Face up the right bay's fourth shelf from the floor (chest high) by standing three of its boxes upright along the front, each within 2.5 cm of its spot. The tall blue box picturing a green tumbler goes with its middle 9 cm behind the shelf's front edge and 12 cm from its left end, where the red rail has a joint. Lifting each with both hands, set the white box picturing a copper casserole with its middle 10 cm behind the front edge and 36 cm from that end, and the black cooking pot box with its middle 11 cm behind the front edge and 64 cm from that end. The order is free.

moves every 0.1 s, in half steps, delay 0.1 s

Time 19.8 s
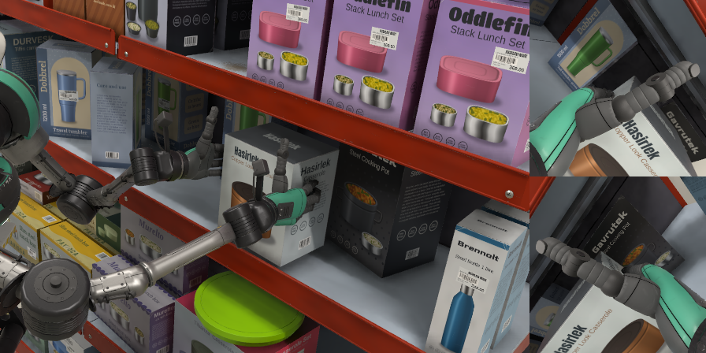C524 R518627538482505598598509518087t623519541i521618618m503623621r486618617l471604602e437637432 L498628557600506494495491401088t623481541i522380618m503377621r487381617l467396602e403675583

R412498580502478500500 L452502536499504496500l504500500e454510548
R417504575 L457510533499506496500e449512544
R434514560502482502500 L473520517500508498500l499501501e455510533
R451524544 L490526502l497503502
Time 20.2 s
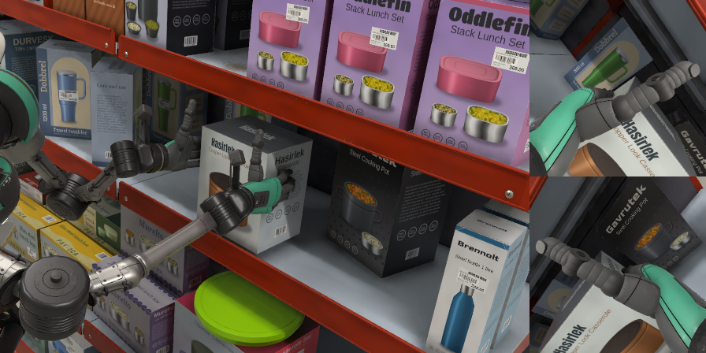C524 R506629548478505597597509521086t623519541i521618618m503623621r486618617l471604602e438636432 L487630568600507499500490400088t623481541i522380618m504377621r487381617l471395602e393678591

R463522532 L504524491l498504503
R472518526 L508520488l498504503
R492506512 L494510499l498505503
R512500500 L477504517
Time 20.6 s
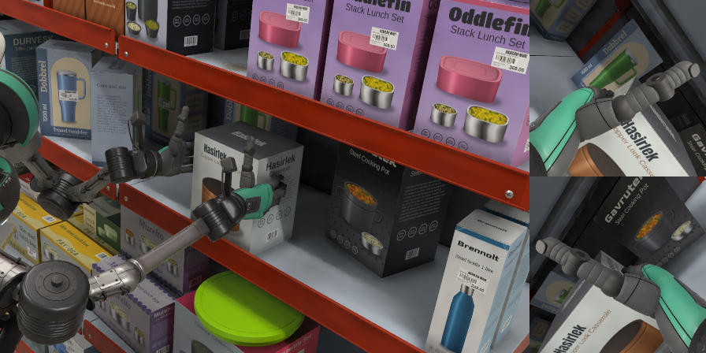C524 R505634549477505597597509522086t623519541i522617619m504622622r487617618l471604602e437640433 L485635569600507499500491400087t623481541i522381618m504378621r487382617l469397603e388679593

R519498492 L470500524m500511503l497502501
R520498486 L472498524i501504502m500507502l501497498e466494533
R512498488500494500500i501501499m500495501r501496501 L483496516500502498500m501504501r500503501l504495497e480494524
R505498493
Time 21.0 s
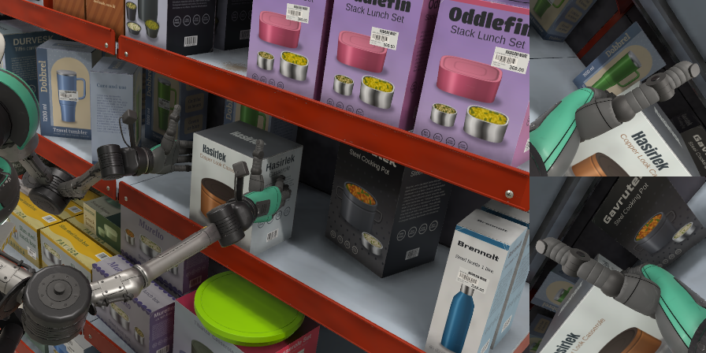C524 R509634547472504596596509528075t623519541i522609623m504611626r487606622l471604602e437643437 L479635574600506495495490401076t623481541i523390622m505390625r488393621l468401605e382678600

Ll503495497
hold
L500500500
Ll501498499
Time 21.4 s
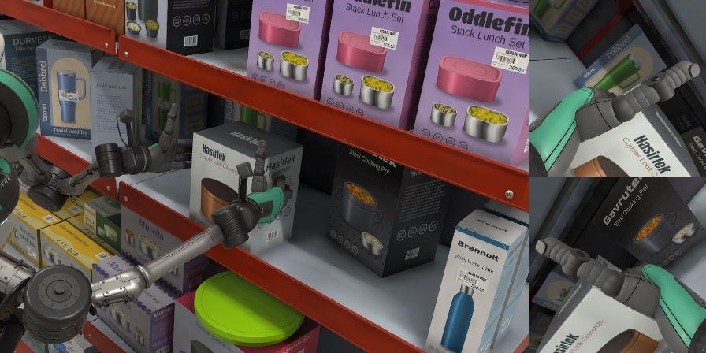C524 R509633546471504596595509529073t623519541i523607624m504608626r488604622l471604602e437643437 L479635574600506495495490401075t623481541i524390623m506392626r488395622l471397603e382678600

hold
L498500502
hold
hold
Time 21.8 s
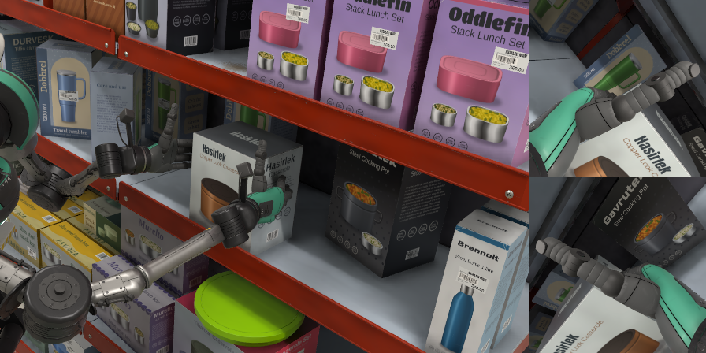C524 R509633546471504596595509529073t623519541i523607624m504608626r488604622l471604602e437643437 L479635574600506495495490401075t623481541i524390623m506392626r488395622l471396602e381678600

hold
R519502484500506500500 L500500522
R541506468502512498500 L499500547
R560510452502518498500 L499502571502500498500e458480547
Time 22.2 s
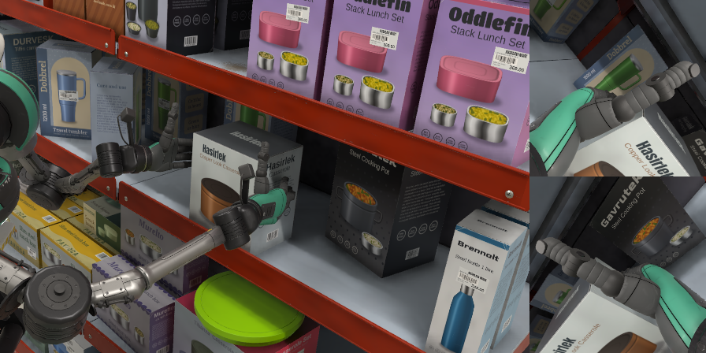C524 R513634543475504597596509525073t623519541i523607624m504608626r488604622l471604602e436643437 L479635578600506495495490401075t623481541i524390623m506392626r488395622l471396602e379677603

R569512444502520498500 L499502588e448472557
R575512437502524498500 L498504596e442466556
R579512436502526498500 L494502597e437468545
R579512434502526498500 L492500597502500500500e434486517
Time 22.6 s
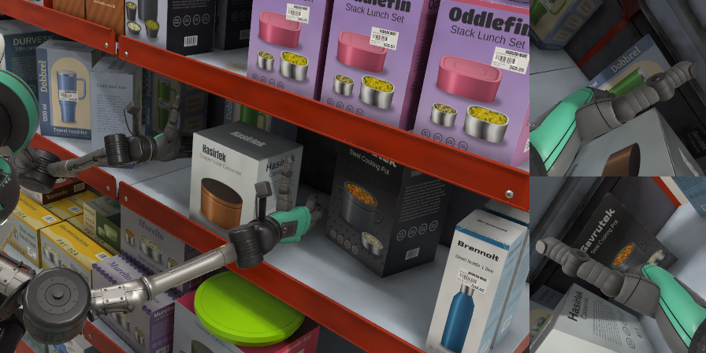C524 R530636531491503600599507509073t623519541i523607624m504608626r488604622l471604602e436644438 L479636598600505494495491401075t623481541i524390623m506392626r488395622l471396602e367670614

R577512434502526498500 L490500596
R572510439502526498500 L487502590502500498500
R561508447500524498500 L487502582502500498500e452482513
R547506460500520500500 L490500563502500500500e465484511
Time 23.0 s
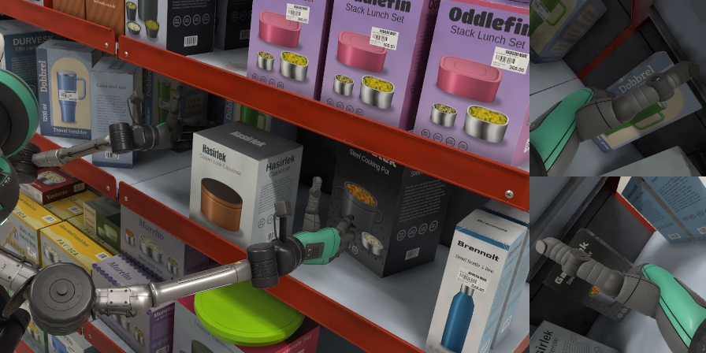C524 R544638519507502600600505493073t623519541i523607624m504608626r488604622l471604602e437643441 L477636614600504493493493400075t623481541i524390623m506392626r488395622l471396602e357668615

R533504471500514500500 L492500544e477488507
R517500484500508500500 L496498521500500500500e488494502
R505500495500504500500 L499500506
R500500500
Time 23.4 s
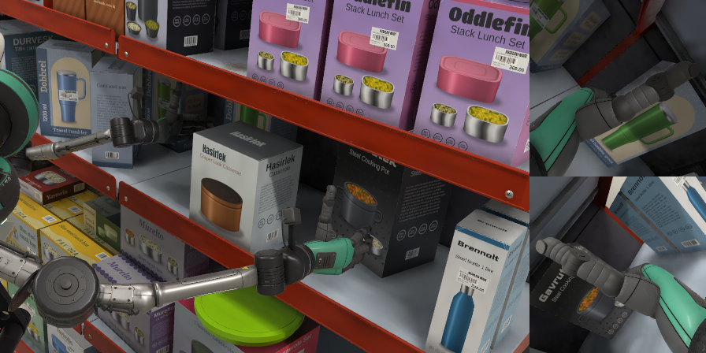C524 R550639514515502599599505484073t623519541i523607624m504608626r488604622l471604602e438642444 L476636622600504492493493400075t623481541i524390623m506392626r488395622l471396602e351666617

R500500500
hold
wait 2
R500496502 L500498498
hold
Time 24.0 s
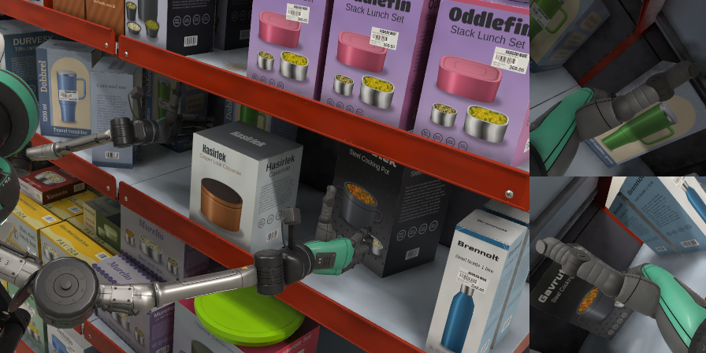C524 R550639514516502599599505484073t623519541i523607624m504608626r488604622l471604602e438642444 L476636622600504493493493400075t623481541i524390623m506392626r488395622l471396602e351666617

hold
L500500500
hold
L510500510
L526498530
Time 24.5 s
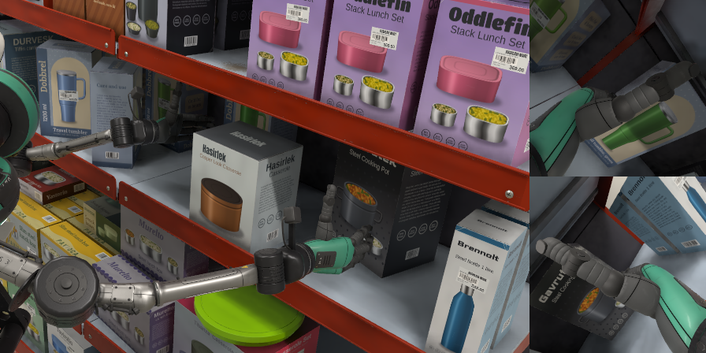C524 R550639514516502599599505484073t623519541i523607624m504608626r488604622l471604602e438642444 L476636622600504493493493400075t623481541i524390623m506392626r488395622l471396602e351666617

L544498547e532486520
R500500500 L554500559e543494514
L554500559e547504501
L544500549
